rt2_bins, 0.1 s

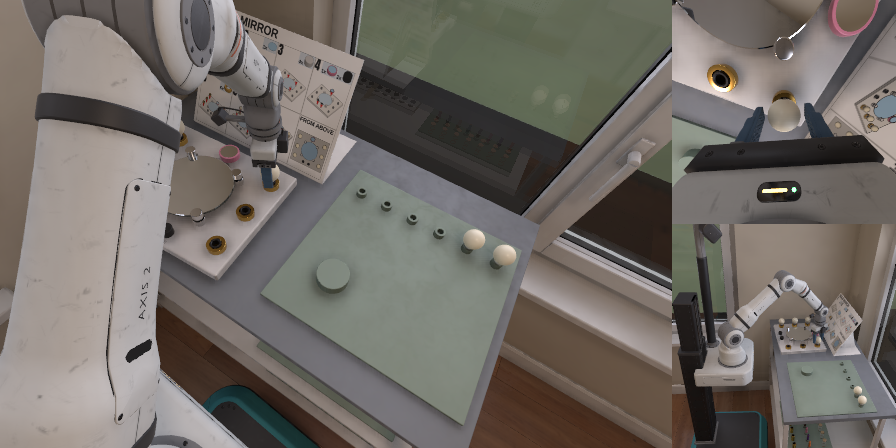R 594 286 75, 1 0 -100, 82 58 1, 57. Base. Camera 205 -106 671, 50 26 -82, 56 -82 8

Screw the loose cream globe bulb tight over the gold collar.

0 128 128 128 127 128 170 122 128 128 128
